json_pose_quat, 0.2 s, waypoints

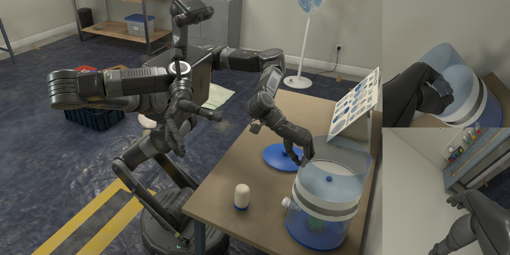R 375 -466 531, 95 -28 -16, -31 -92 -22, 96, tips 15 -12 123, 21 106 124, 4 106 125, -13 107 122, -28 104 102. L 567 -167 294, 29 0 -96, -96 1 -29, 0, tips 16 -40 123, 21 -54 125, 6 -49 123, -12 -49 122, -27 -51 109. Base. Camera 666 -968 940, -44 70 -56, 86 51 -3
{"right": {"position": [0.375, -0.466, 0.531], "rotation": [0.022, 0.735, -0.194, 0.649], "gripper": 0.096, "thumb": [0.015, -0.012, 0.123], "index": [0.021, 0.106, 0.124], "middle": [0.004, 0.106, 0.125], "ring": [-0.013, 0.107, 0.122], "little": [-0.028, 0.104, 0.102]}, "left": {"position": [0.567, -0.167, 0.294], "rotation": [0.106, -0.697, 0.702, -0.102], "gripper": 0.000, "thumb": [0.016, -0.040, 0.123], "index": [0.021, -0.054, 0.125], "middle": [0.006, -0.049, 0.123], "ring": [-0.012, -0.049, 0.122], "little": [-0.027, -0.051, 0.109]}, "base": [0.000, 0.000, 0.000]}

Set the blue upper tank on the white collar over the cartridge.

{"right": {"position": [0.375, -0.467, 0.530], "rotation": [0.022, 0.735, -0.193, 0.649]}, "left": {"position": [0.568, -0.168, 0.272], "rotation": [0.110, -0.697, 0.701, -0.104], "thumb": [0.018, -0.076, 0.102], "index": [0.019, -0.030, 0.113], "middle": [0.004, -0.043, 0.119], "little": [-0.025, -0.047, 0.107]}, "base": [0.001, 0.000, 0.000]}
